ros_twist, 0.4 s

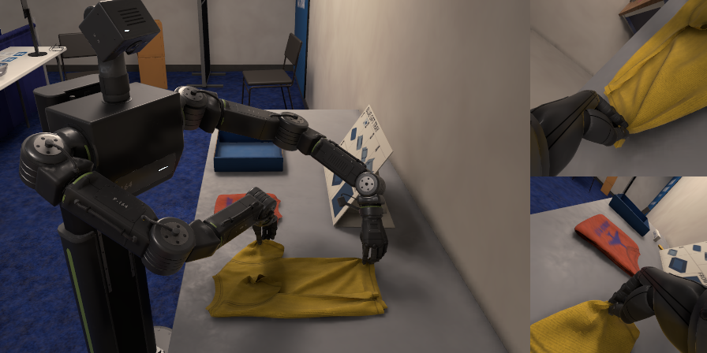R 300 238 33, 0 0 -100, -45 89 0, 0, tips 12 31 104, 18 42 105, 3 40 106, -10 38 102, -23 40 92. L 590 326 34, -1 0 -100, -59 81 1, 0, tips 13 -31 105, 18 -43 106, 3 -41 104, -10 -39 102, -23 -40 92. Base. Camera 939 -651 808, -51 73 -46, 82 58 1

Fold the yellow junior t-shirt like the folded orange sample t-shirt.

right_twist: {linear: {x: 0.004, y: -0.007, z: 0.016}, angular: {x: 0.00, y: 0.00, z: 0.00}}
right_gripper: {position: 0.000}
right_thumb: {thumb_x: 0.000, thumb_y: 0.000, thumb_z: 0.000}
right_index: {index_x: 0.000, index_y: 0.000, index_z: 0.000}
right_middle: {middle_x: 0.000, middle_y: 0.000, middle_z: 0.000}
right_ring: {ring_x: 0.000, ring_y: 0.000, ring_z: 0.000}
right_little: {little_x: 0.000, little_y: 0.000, little_z: 0.000}
left_twist: {linear: {x: -0.013, y: 0.030, z: 0.011}, angular: {x: 0.00, y: 0.00, z: 0.03}}
left_gripper: {position: 0.000}
left_thumb: {thumb_x: 0.000, thumb_y: 0.000, thumb_z: 0.000}
left_index: {index_x: 0.000, index_y: 0.000, index_z: 0.000}
left_middle: {middle_x: 0.000, middle_y: 0.000, middle_z: 0.000}
left_ring: {ring_x: 0.000, ring_y: 0.000, ring_z: 0.000}
left_little: {little_x: 0.000, little_y: 0.000, little_z: 0.000}
cmd_vel: {linear: {x: 0.000, y: 0.000}, angular: {z: 0.000}}
